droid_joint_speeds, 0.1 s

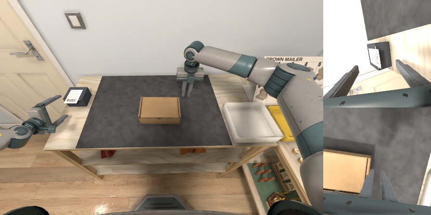R joints 76 27 -85 82 78 -87 56, 683 -150 138, 0 0 -100, -3 -100 0, 18. L joints 67 79 -113 104 -44 -31 42, 620 542 112, 91 -3 -42, -42 1 -91, 110. Torso joints 801. Base. Head -1 52. Camera 131 1 717, 62 -1 -79, -2 -100 0

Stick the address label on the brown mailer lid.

[0.00, -0.01, 0.00, -0.03, 0.00, 0.00, -0.02, 0.86, -0.04, -0.31, 0.07, -0.35, 0.06, 0.06, 0.07, 0.46, 0.000, 0.000, 0.000, 0.00, 0.00, 0.00]
